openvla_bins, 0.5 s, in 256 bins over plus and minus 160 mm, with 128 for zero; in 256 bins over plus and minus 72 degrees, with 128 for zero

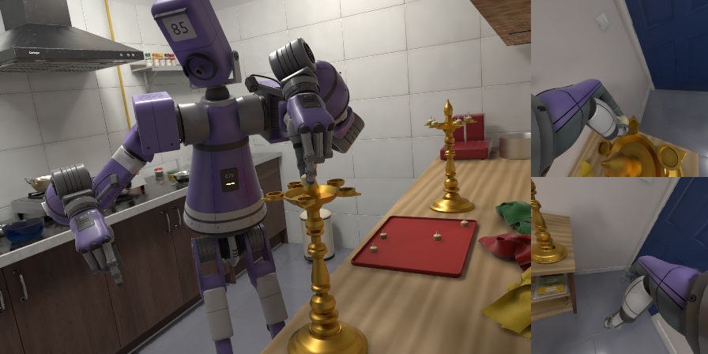R -302 193 835, 36 90 26, 32 15 -94, 52, tips 15 1 125, 15 93 126, 6 43 74, -10 40 66. L 71 -4 680, 6 98 16, -22 -15 96, 8, tips 15 -30 124, 15 -60 126, 7 -45 63, -10 -43 55. Base. Camera 505, -12 -97 -19

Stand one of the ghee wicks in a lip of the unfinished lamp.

128 128 128 128 128 128 138 128 128 128 128 128 128 128 128 128 128 128 128 125 129 129 128 128 128 0 128 128 128 128 128 128 128 128 128 128 128 128 128 128 128
